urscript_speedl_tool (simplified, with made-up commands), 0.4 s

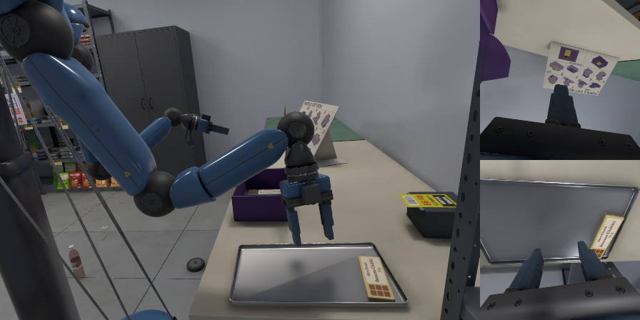R 122 329 510, 9 97 -21, 99 -6 12, 58. L -81 207 1160, 89 38 24, -26 0 96, 0. Base. Camera 1222, -3 28 96, 100 9 0

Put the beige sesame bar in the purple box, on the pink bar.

right: speedl(in_tool([-0.134, 0.168, 0.074, 0.27, 0.00, 0.64]), a=5)
right: rq_move(97)
left: speedl(in_tool([0.000, 0.000, 0.000, 0.00, 0.00, 0.00]), a=5)
left: rq_move(255)
set_base([0.000, 0.000, 0.000])
